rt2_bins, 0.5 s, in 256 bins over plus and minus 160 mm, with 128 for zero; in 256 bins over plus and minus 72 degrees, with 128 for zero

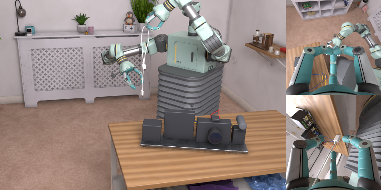R 459 -111 185, 6 67 -74, -99 -4 -12, 56, tips 0 -36 147, 31 18 146, -31 18 147. L 466 -40 531, 24 -67 -70, -50 -71 50, 0, tips 0 8 133, 6 -4 133, -7 -4 133. Base. Camera 1943 1025 854, -75 -55 -36, -60 80 2

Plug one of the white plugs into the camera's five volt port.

0 128 128 128 128 128 128 155 128 128 128 128 128 128 128 128 128 128 128 128 128 128 128 233 128 128 128 128 128 128 128 128 128 100 147 130
